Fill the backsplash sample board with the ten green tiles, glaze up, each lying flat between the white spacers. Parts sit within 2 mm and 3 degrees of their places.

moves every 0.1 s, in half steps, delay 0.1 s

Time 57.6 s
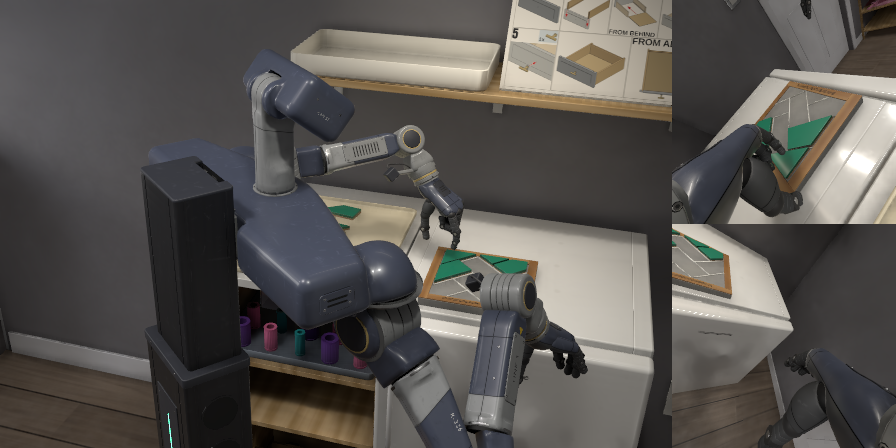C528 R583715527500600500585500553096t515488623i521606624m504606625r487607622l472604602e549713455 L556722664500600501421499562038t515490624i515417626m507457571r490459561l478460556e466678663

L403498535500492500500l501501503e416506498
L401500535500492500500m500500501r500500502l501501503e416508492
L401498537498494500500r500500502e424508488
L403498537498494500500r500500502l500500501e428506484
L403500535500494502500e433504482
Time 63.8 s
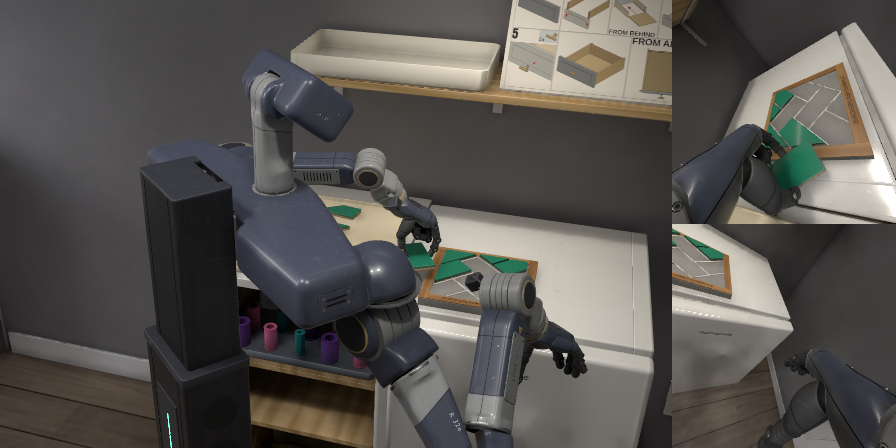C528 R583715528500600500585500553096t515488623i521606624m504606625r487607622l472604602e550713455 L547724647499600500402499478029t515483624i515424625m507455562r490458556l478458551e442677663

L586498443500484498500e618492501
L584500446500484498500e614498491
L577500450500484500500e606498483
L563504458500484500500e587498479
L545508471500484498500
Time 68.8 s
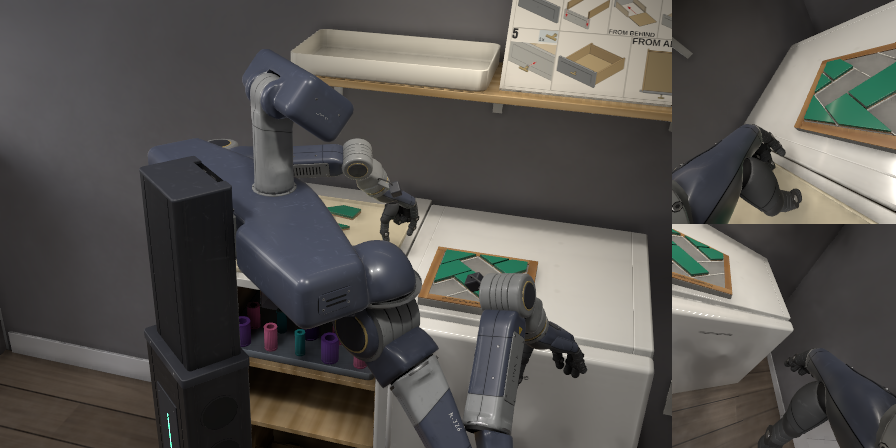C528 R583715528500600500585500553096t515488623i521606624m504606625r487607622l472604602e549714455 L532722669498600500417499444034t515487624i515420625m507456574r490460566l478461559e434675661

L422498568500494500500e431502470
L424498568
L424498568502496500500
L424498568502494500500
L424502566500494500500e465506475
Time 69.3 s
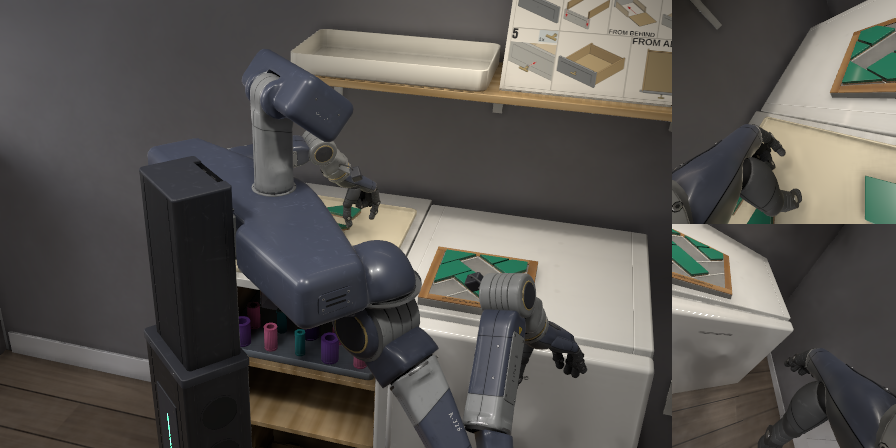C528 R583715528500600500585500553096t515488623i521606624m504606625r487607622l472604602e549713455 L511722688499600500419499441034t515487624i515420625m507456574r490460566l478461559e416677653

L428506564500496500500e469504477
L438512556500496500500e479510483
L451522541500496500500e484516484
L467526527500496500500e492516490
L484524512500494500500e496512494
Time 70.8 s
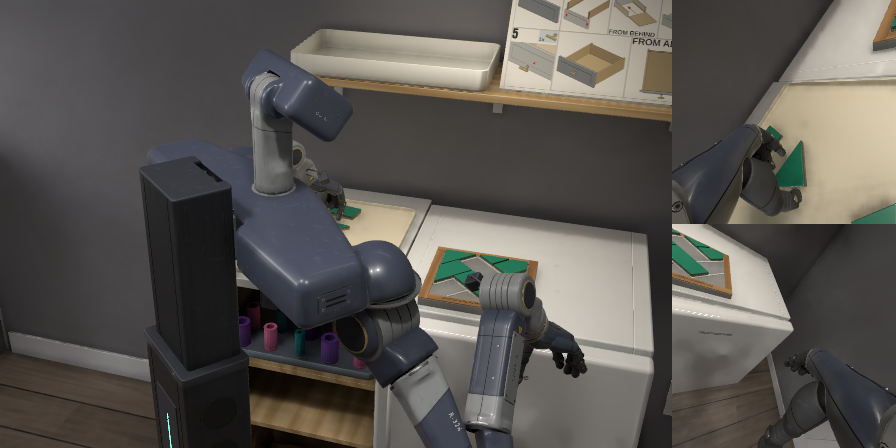C528 R583715528500600500585500553096t515488623i521606624m504606625r487607622l472604602e550713455 L494733705500600500424500436034t515487624i515420625m507456574r490460566l478461559e408684646

L498506498
L498502498
hold
hold
Lt500492500i500508500
L500498498t500488500i500512500
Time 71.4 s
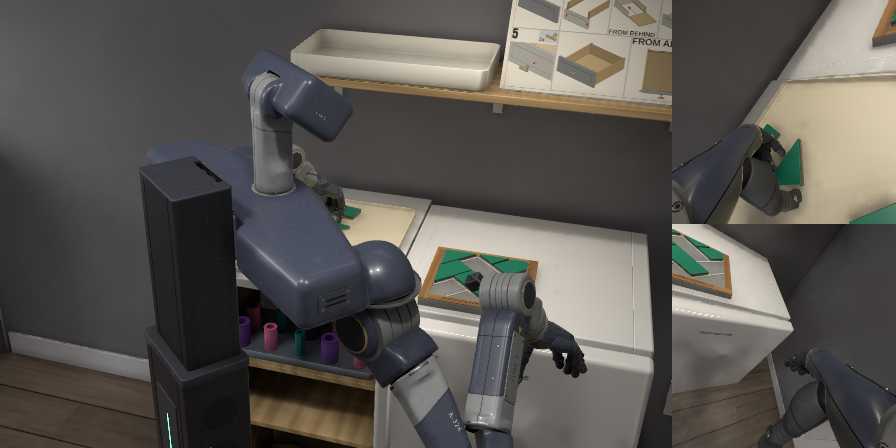C528 R583715528500600500585500553096t515488623i521606624m504606625r487607622l472604602e550713455 L494734705500600500424500436034t515487624i515420625m507456574r490460566l478461559e409685645

Lt500489500i500512500
Lt500501500i500501500
Lt501496499i501505499r500500499
Lt501491498i502510498m500500497r500500497l501500497
Lt501488498i501511498
Lm500500497r500500497
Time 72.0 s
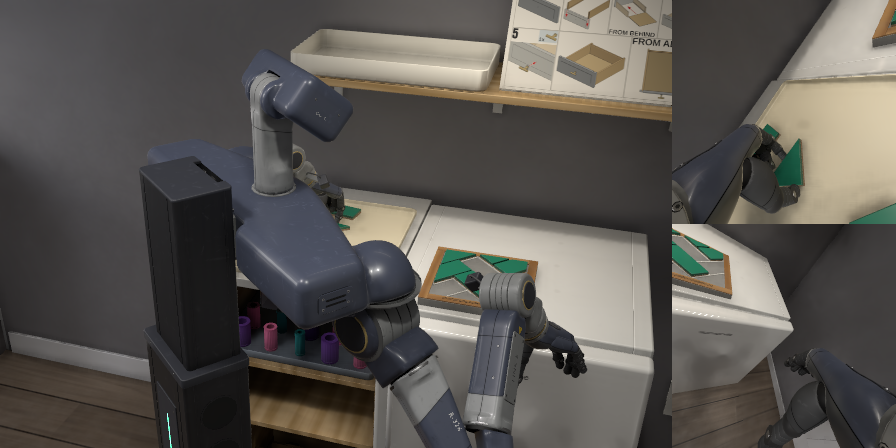C528 R583715528500600500585500553096t515488623i521606624m504606625r487607622l472604602e550714455 L494734705500600500424500436025t515481624i515427626m507456572r490460564l479460558e409685645

L500494498t500487498i501513498m500500497r500500497l500500498
L500488498t501487498m500500497l500500498
L502476496500496500500m500500497r500500497l500499498
L504466492500488500500
L514462484500484500500m500500497r500499497l500499498e502468510
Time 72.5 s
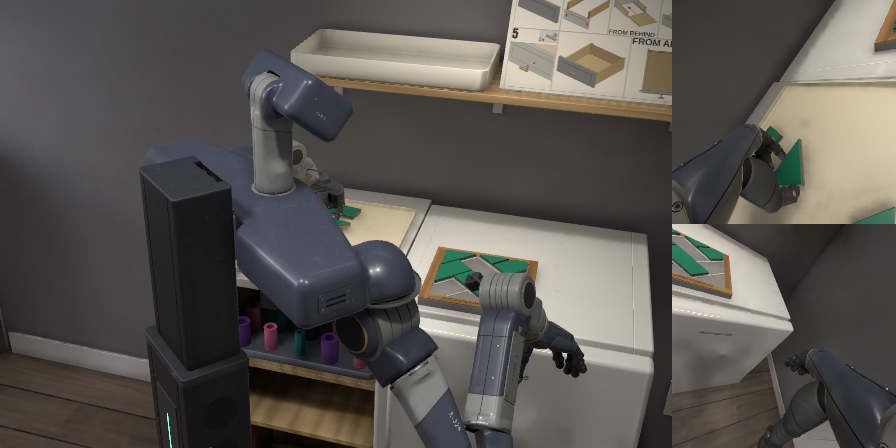C528 R583715528500600500585500553096t515488623i521606624m504606625r487607622l472604602e550714455 L494731705500600500425500434024t515481624i515428626m507456568r490460560l479460554e409684646

L529462471500482500500
L545468457500482500500m500500497r500499498l500499498
L558480444500482500500
L566490434500482500500
L572496430500482500500m500499499r499499499l500500499e553488536
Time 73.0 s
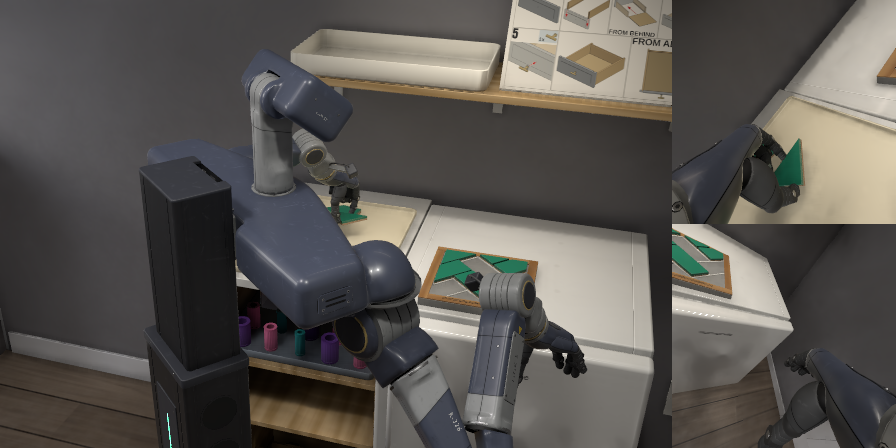C528 R583715528500600500585500553096t515488623i521606624m504606625r487607622l472604602e550713455 L506723694500600500438500422024t515481624i515428626m507456564r490459557l478458552e412678650

L576498428500482500500e571486542
L576498428500482500500e585492542
L576498426498482500500i502513497r500498499e593502537
L576498426498482500500e603500533
L576500428500482500500e611496527
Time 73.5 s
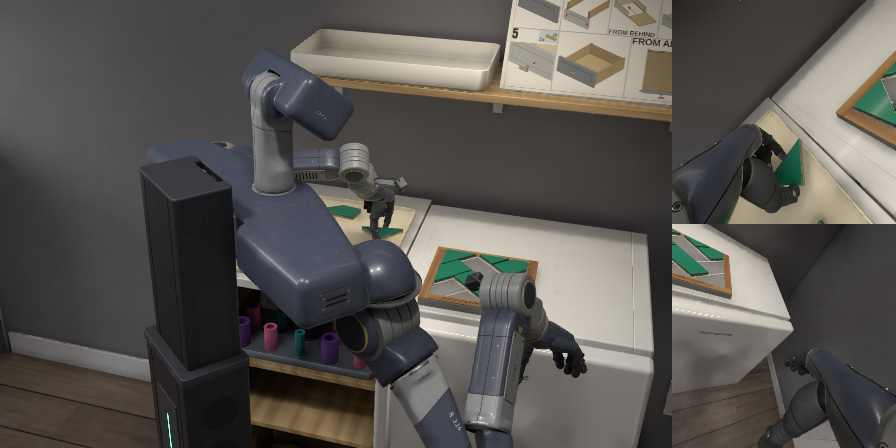C528 R583715528500600500585500553096t515488623i521606624m504606625r487607622l472604602e549713455 L527723674500600500452500412024t515481624i515428626m507455563r490457556l478458551e433676660

L576500428500484500500e617500517
L576498426500484500500e620500507
L576498426500482500500e626500494
L576498428500482500500e626502482
L576500428500482500500e619504473
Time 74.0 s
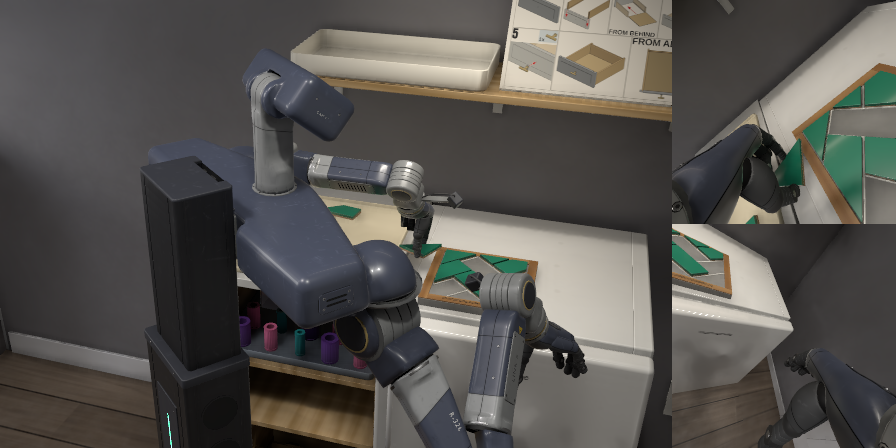C528 R583715528500600500585500553096t515488623i521606624m504606625r487607622l472604602e549713455 L548723653500600500467500405024t515481624i515428626m507455563r490457556l478458551e465676663

L574500428500482500500e617504461
L574498426500482498500e613498451
L576498426500482498500e604498443
L576498428500484500500e602498431
L572500430500484500500e592498425
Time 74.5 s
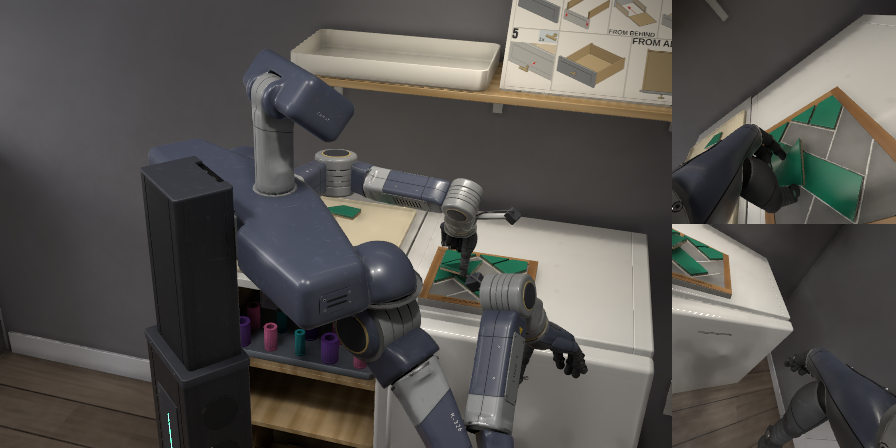C528 R583715527500600500585500553096t515488623i521606624m504606625r487607622l472604602e549714455 L570723633500600500485500401024t515481624i515428626m507455563r490457556l478458551e497676651

L570500432500482498500e580498422
L562502440500482498500e570498420
L551506451500484500500e558496424
L535510465500484500500
L519512479500482498500
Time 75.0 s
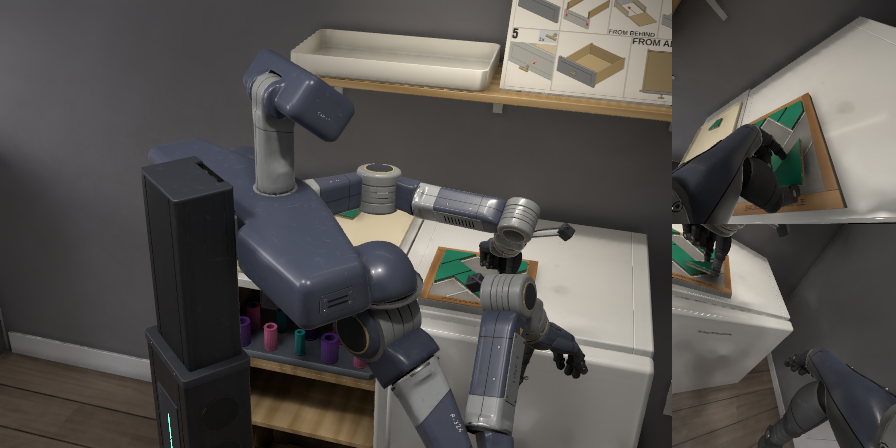C528 R583715527500600500585500553096t515488623i521606624m504606625r487607622l472604602e549714455 L587725617499600500501500400024t515481624i515428626m507455563r490457556l478458551e519675629

L508510492500486498500
L500504498
hold
hold
hold
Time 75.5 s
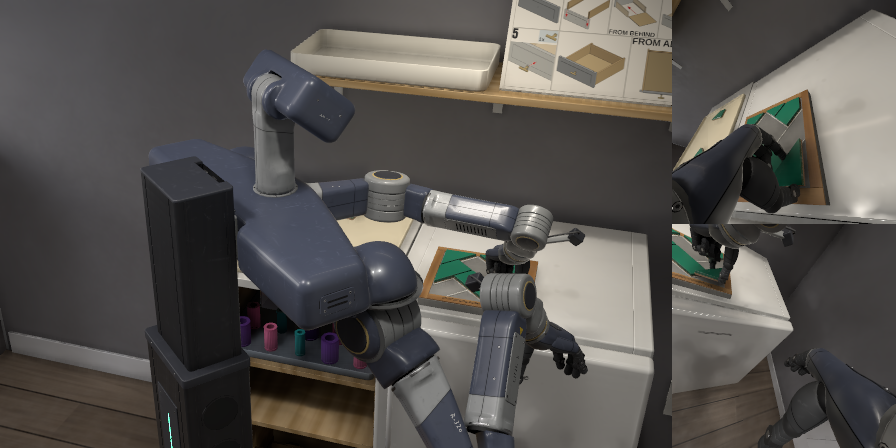C528 R583715527500600500585500553096t515488623i521606624m504606625r487607622l472604602e550714455 L589726615500600500509500400024t515481624i515428626m507455563r490457556l478458551e522676623

hold
hold
L496498502
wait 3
L496502500500498500500
L494506502
L494508502
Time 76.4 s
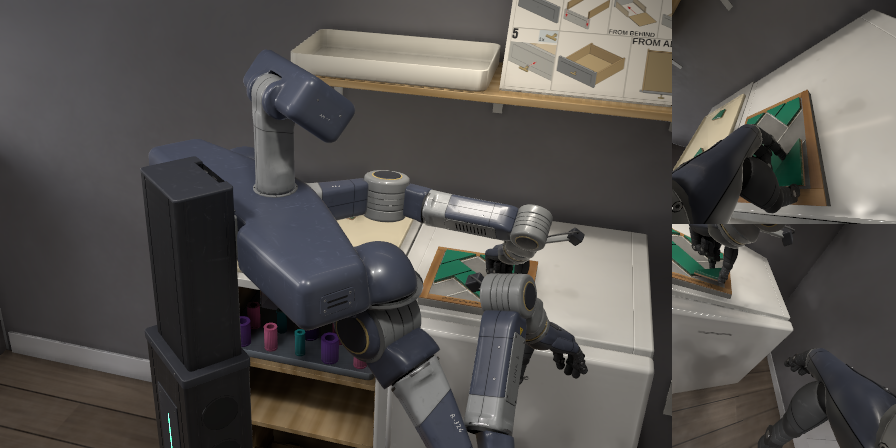C528 R583715527500600500585500553096t515488623i521606624m504606625r487607622l472604602e550714455 L589727615500600500510500400024t515481624i515428626m507455563r490457556l478458551e522676623

L496508502
L496510500
L496510500
L498506500
hold
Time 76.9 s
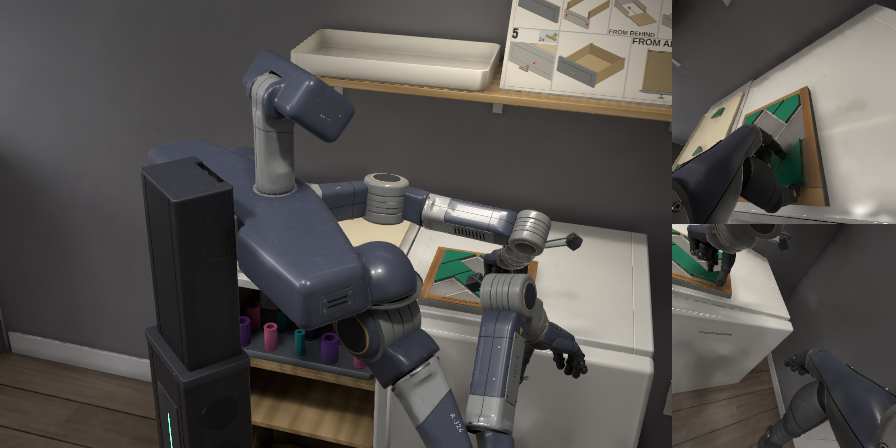C528 R583715527500600500585500553096t515488623i521606624m504606625r487607622l472604602e550714455 L589730615500600500510500400024t515481624i515428626m507455563r490457556l478458551e522678623

hold
Lt500491498i501509498
Lt500497500i500503500
Lt500501500i500499500
Lt500502500i500498500
Lt500504500i500497500
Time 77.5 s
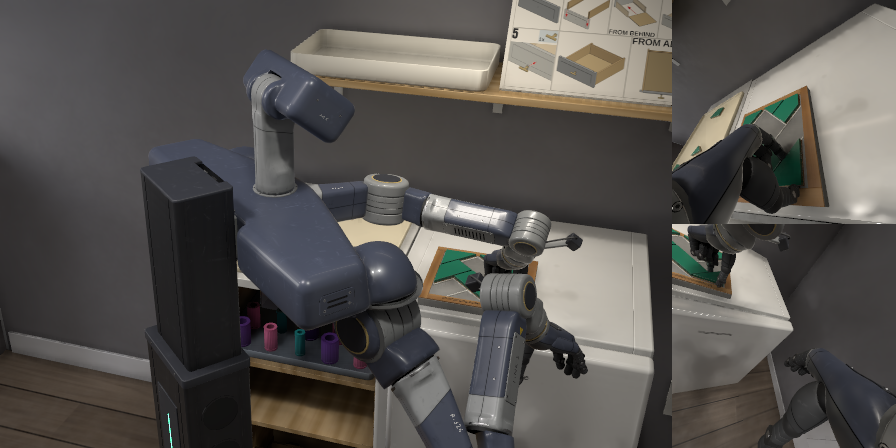C528 R583715527500600500585500553096t515488623i521606624m504606625r487607622l472604602e550714455 L589730615500600500510500400026t514481624i515426626m507455563r490457556l478458551e522678623

Lt500505500i500497500
hold
Lt500505500
Lt500504500
Lt500504500
L496498500t501503500
